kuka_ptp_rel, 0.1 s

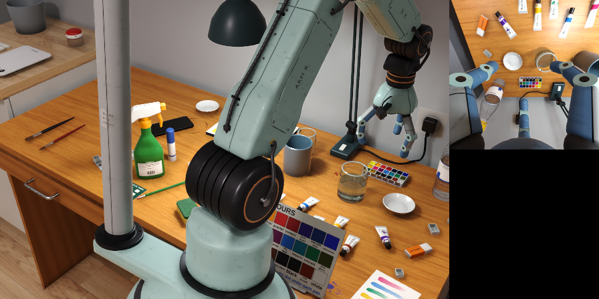R joints 11 24 100 2 48 -71, 477 -97 961, 0 0 -100, 53 84 1, 97, tips 0 -56 147, 48 28 147, -49 28 147. Torso joints 271. Base. Camera -567 -359 1615, 68 48 -56, 57 -82 -1

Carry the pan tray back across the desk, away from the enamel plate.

PTP_REL {A1 -0.06, A2 -0.13, A3 0.17, A4 -0.01, A5 -0.05, A6 0.07}
GRIP(96.7)
